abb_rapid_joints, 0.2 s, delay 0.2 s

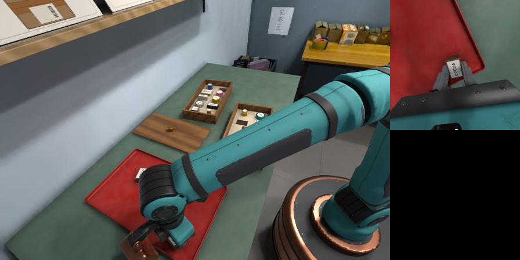R joints -26 13 96 0 71 -28, 700 313 32, 0 0 -100, -81 58 0, 31. Base. Camera 574 490 584, 20 -72 -66, -98 -20 -7
MoveAbsJ [-26.1,12.7,95.8,0.0,71.3,-28.3], vmax, fine, tool0;
g_MoveTo 30.8;
Set_base [0.0,0.0,0.0];

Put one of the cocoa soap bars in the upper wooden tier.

MoveAbsJ [-26.0,11.9,92.8,0.0,75.2,-28.3], vmax, fine, tool0;
g_MoveTo 0.0;
